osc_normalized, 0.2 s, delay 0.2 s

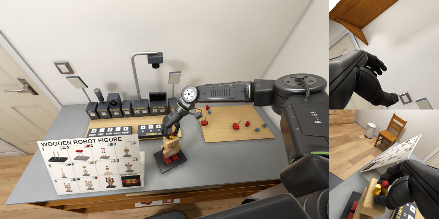R 425 -112 1084, -26 -2 -97, -5 100 0, 18, tips 12 23 104, 21 54 105, 6 54 105, -8 33 49, -18 33 44. L 461 362 1430, 78 -19 -59, -62 -13 -77, 50, tips 13 -8 104, 17 -71 106, 3 -70 105, -11 -71 102, -23 -72 92. Base. Head -12 48. Camera 130 -16 1599, 65 -14 -74, -21 -98 0

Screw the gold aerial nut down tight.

[-0.002, -0.005, -0.001, -0.015, 0.004, -0.370, 0.93, 0.000, 0.000, 0.000, 0.000, 0.000, 0.000, 0.000, 0.000, 0.000, 0.000, 0.000, 0.000, 0.000, 0.000, 0.000, 0.000, 0.000, 0.000, 0.000, 0.000, 0.000, -0.23, 0.000, 0.000, 0.000, 0.000, 0.000, 0.000, 0.000, 0.000, 0.000, 0.000, 0.000, 0.000, 0.000, 0.000, 0.000, 0.000, 0.000, 0.000, 0.000, 0.000]
